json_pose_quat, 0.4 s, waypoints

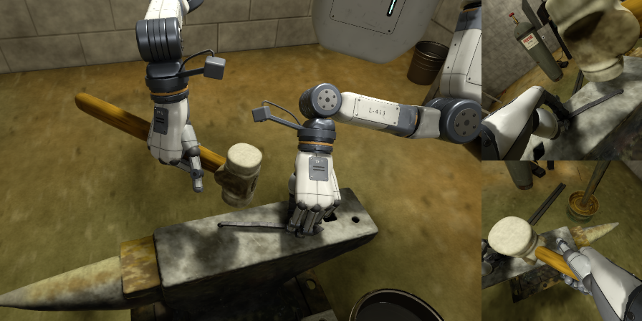R 489 -142 89, -42 32 -85, 90 0 -44, 0, tips 64 97 78, 21 33 77, 5 30 63, -12 29 57, -27 33 62. L 472 37 15, 18 -5 -98, -84 -53 -13, 6, tips 15 -36 124, 23 -56 125, 6 -57 125, -10 -42 58, -22 -41 52. Camera 850 93 539, -64 -29 -71, -47 88 6
{"right": {"position": [0.489, -0.142, 0.089], "rotation": [0.271, -0.705, -0.654, 0.045], "gripper": 0.000, "thumb": [0.064, 0.097, 0.078], "index": [0.021, 0.033, 0.077], "middle": [0.005, 0.030, 0.063], "ring": [-0.012, 0.029, 0.057], "little": [-0.027, 0.033, 0.062]}, "left": {"position": [0.472, 0.037, 0.015], "rotation": [0.025, -0.869, 0.486, -0.092], "gripper": 0.006, "thumb": [0.015, -0.036, 0.124], "index": [0.023, -0.056, 0.125], "middle": [0.006, -0.057, 0.125], "ring": [-0.010, -0.042, 0.058], "little": [-0.022, -0.041, 0.052]}}

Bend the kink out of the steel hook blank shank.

{"right": {"position": [0.490, -0.144, 0.095], "rotation": [0.277, -0.701, -0.656, 0.030], "thumb": [0.064, 0.096, 0.080], "index": [0.022, 0.031, 0.066], "middle": [0.006, 0.033, 0.057], "ring": [-0.011, 0.033, 0.052], "little": [-0.027, 0.034, 0.059]}, "left": {"position": [0.472, 0.037, 0.013], "rotation": [0.021, -0.869, 0.486, -0.090], "gripper": 0.000, "thumb": [0.017, -0.041, 0.123], "index": [0.022, -0.052, 0.123], "middle": [0.006, -0.055, 0.124], "little": [-0.021, -0.041, 0.052]}}
